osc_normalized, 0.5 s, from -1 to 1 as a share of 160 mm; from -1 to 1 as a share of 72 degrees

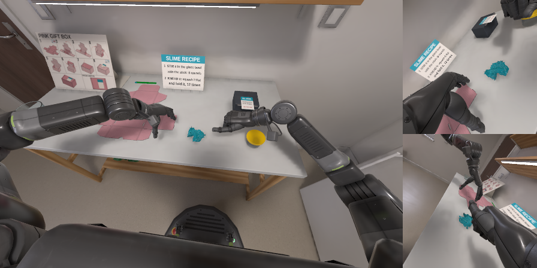R 432 -40 884, -5 33 -94, 23 92 31, 0, tips 54 100 78, 23 46 56, 5 45 53, -12 42 47, -29 44 50. L 449 216 883, 0 0 -100, -91 42 0, 96, tips 15 12 123, 21 -106 124, 4 -107 125, -13 -107 122, -27 -103 103. Base. Head 7 50. Camera 104 10 1333, 58 8 -81, 12 -99 -1

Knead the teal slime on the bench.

[0.074, -0.068, -0.009, -0.004, 0.001, -0.276, 1.00, 0.000, 0.000, 0.000, 0.000, 0.000, 0.000, 0.000, 0.000, 0.000, 0.000, 0.000, 0.000, 0.000, 0.000, 0.000, 0.077, -0.524, -0.069, 0.007, 0.005, 0.231, -1.00, 0.000, 0.014, 0.002, 0.000, -0.008, 0.001, 0.000, 0.000, 0.000, -0.002, -0.008, -0.005, -0.005, -0.010, -0.010, 0.000, 0.000, 0.000, 0.000, 0.000]
